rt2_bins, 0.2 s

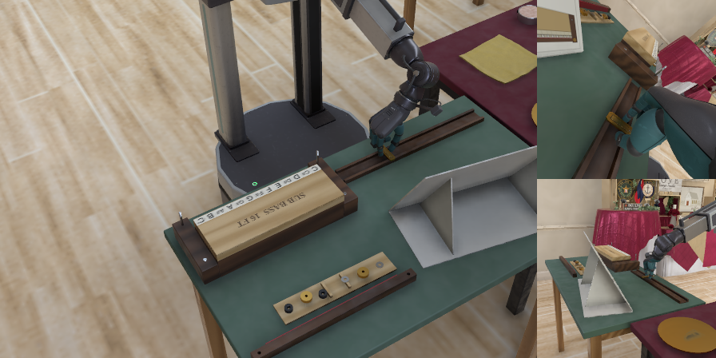R 642 -62 21, -1 0 -100, -2 -100 0, 5, tips 15 30 122, 16 65 122, 6 37 87, -8 31 79, -18 32 71. Base. Camera 1743 -938 1334, -64 30 -71, 48 87 -7

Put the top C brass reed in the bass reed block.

0 128 128 128 128 128 128 248 128 132 128 128 129 128 128 128 128 128 128 128 128 128 128 128 128 128
